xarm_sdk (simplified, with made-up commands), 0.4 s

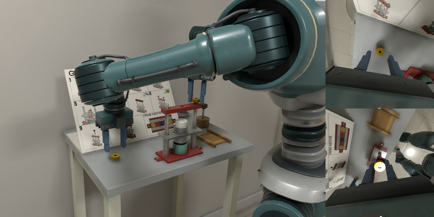R 343 -71 192, 0 0 -100, -96 -29 0, 29. L 499 159 51, 1 0 -100, -27 -96 0, 48. Base. Camera -137 752 473, 57 -76 -32, -79 -61 3
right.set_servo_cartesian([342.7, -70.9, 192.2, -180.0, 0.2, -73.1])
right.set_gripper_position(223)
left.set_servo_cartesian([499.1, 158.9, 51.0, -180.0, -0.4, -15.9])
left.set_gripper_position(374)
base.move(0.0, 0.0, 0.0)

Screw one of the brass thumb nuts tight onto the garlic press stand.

right.set_servo_cartesian([344.1, -71.4, 192.4, -180.0, 0.2, -74.0])
right.set_gripper_position(341)
left.set_servo_cartesian([499.4, 158.5, 51.2, -180.0, -0.4, -15.9])
base.move(0.1, 0.0, 0.0)
